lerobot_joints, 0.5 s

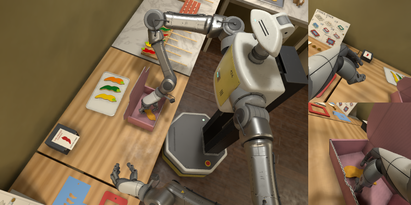R joints 84 29 -126 124 6 -63 138, 458 42 16, -4 17 -98, 95 31 1, 27, tips 15 21 122, 17 81 123, 7 47 80, -11 43 72. L joints 11 97 -41 118 55 3 92, 571 406 209, 21 -79 -58, -97 -26 0, 30, tips 15 -27 134, 25 -74 136, 6 -73 135, -11 -75 131. Torso joints 741. Base. Camera 533 596 1145, -8 -48 -87, -99 -3 11
{"right_j1.pos": 84.4, "right_j2.pos": 28.8, "right_j3.pos": -125.9, "right_j4.pos": 123.7, "right_j5.pos": 6.2, "right_j6.pos": -62.7, "right_j7.pos": 138.3, "right_grip.pos": 26, "right_thumb_x.pos": 14.8, "right_thumb_y.pos": 20.8, "right_thumb_z.pos": 122.3, "right_index_x.pos": 16.7, "right_index_y.pos": 80.9, "right_index_z.pos": 123.5, "right_middle_x.pos": 6.6, "right_middle_y.pos": 47.0, "right_middle_z.pos": 79.9, "right_ring_x.pos": -10.6, "right_ring_y.pos": 43.1, "right_ring_z.pos": 71.6, "left_j1.pos": 11.1, "left_j2.pos": 96.9, "left_j3.pos": -41.0, "left_j4.pos": 118.3, "left_j5.pos": 55.1, "left_j6.pos": 3.0, "left_j7.pos": 92.5, "left_grip.pos": 29, "left_thumb_x.pos": 14.7, "left_thumb_y.pos": -27.4, "left_thumb_z.pos": 134.4, "left_index_x.pos": 24.6, "left_index_y.pos": -73.6, "left_index_z.pos": 135.9, "left_middle_x.pos": 6.3, "left_middle_y.pos": -73.2, "left_middle_z.pos": 135.3, "left_ring_x.pos": -11.2, "left_ring_y.pos": -74.5, "left_ring_z.pos": 131.3, "t1.pos": 740.8, "forward.pos": 0.0, "left.pos": 0.0, "turn_left.pos": 0.0}

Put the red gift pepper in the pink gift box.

{"right_j1.pos": 82.1, "right_j2.pos": 28.6, "right_j3.pos": -125.4, "right_j4.pos": 122.0, "right_j5.pos": 5.3, "right_j6.pos": -62.6, "right_j7.pos": 137.2, "right_grip.pos": 22, "right_thumb_x.pos": 14.9, "right_thumb_y.pos": 25.0, "right_thumb_z.pos": 122.4, "right_index_x.pos": 16.8, "right_index_y.pos": 77.2, "right_index_z.pos": 123.3, "right_middle_x.pos": 6.6, "right_middle_y.pos": 47.0, "right_middle_z.pos": 79.9, "right_ring_x.pos": -10.5, "right_ring_y.pos": 43.0, "right_ring_z.pos": 71.7, "left_j1.pos": 11.6, "left_j2.pos": 97.0, "left_j3.pos": -41.6, "left_j4.pos": 118.2, "left_j5.pos": 55.1, "left_j6.pos": 3.1, "left_j7.pos": 92.6, "left_grip.pos": 29, "left_thumb_x.pos": 15.0, "left_thumb_y.pos": -28.0, "left_thumb_z.pos": 134.1, "left_index_x.pos": 24.6, "left_index_y.pos": -73.2, "left_index_z.pos": 135.4, "left_middle_x.pos": 6.3, "left_middle_y.pos": -73.2, "left_middle_z.pos": 135.4, "left_ring_x.pos": -11.2, "left_ring_y.pos": -74.5, "left_ring_z.pos": 131.3, "t1.pos": 739.8, "forward.pos": -0.1, "left.pos": -0.1, "turn_left.pos": 0.0}
